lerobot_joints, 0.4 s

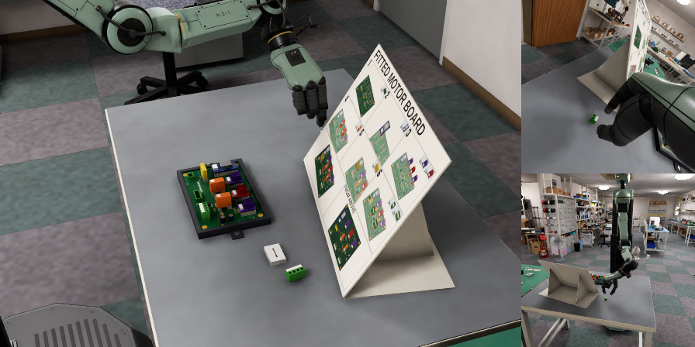R joints -10 36 53 -45 -91 102, 726 -51 61, 12 -14 -98, -1 -99 14, 14, tips 20 33 148, 20 80 150, 8 52 90, -13 49 80. Torso joints 702. Base. Camera 160 -1238 819, 28 77 -57, 93 -36 -4
{"j1.pos": -9.6, "j2.pos": 35.8, "j3.pos": 53.4, "j4.pos": -45.3, "j5.pos": -91.3, "j6.pos": 102.0, "grip.pos": 12, "thumb_x.pos": 19.8, "thumb_y.pos": 32.9, "thumb_z.pos": 148.1, "index_x.pos": 20.5, "index_y.pos": 79.9, "index_z.pos": 150.2, "middle_x.pos": 7.9, "middle_y.pos": 52.0, "middle_z.pos": 89.5, "ring_x.pos": -13.5, "ring_y.pos": 48.6, "ring_z.pos": 79.8, "t1.pos": 702.4, "forward.pos": 0.0, "left.pos": 0.0, "turn_left.pos": 0.0}

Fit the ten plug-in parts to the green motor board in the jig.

{"j1.pos": -9.8, "j2.pos": 37.5, "j3.pos": 50.5, "j4.pos": -45.2, "j5.pos": -91.3, "j6.pos": 104.1, "grip.pos": 12, "thumb_x.pos": 19.8, "thumb_y.pos": 32.7, "thumb_z.pos": 148.1, "index_x.pos": 20.5, "index_y.pos": 79.9, "index_z.pos": 149.9, "middle_x.pos": 7.5, "middle_y.pos": 52.1, "middle_z.pos": 89.1, "ring_x.pos": -13.5, "ring_y.pos": 48.6, "ring_z.pos": 79.9, "t1.pos": 702.4, "forward.pos": 0.0, "left.pos": 0.0, "turn_left.pos": 0.0}
